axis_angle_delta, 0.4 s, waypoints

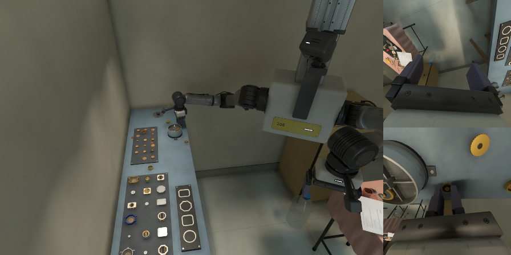R -47 -663 33, 0 0 -100, -78 -62 0, 18. L 580 61 386, 0 0 -100, 0 -100 0, 94. Camera 1078 -129 914, -74 -30 -60, -36 93 -1

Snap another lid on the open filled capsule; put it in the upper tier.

right position: 0.0 0.0 -1.4; rotation: -0.57 -0.81 -0.12 0.1; gripper: 0.7
left position: 0.0 0.0 0.0; rotation: 0.04 -0.02 1.00 0.4
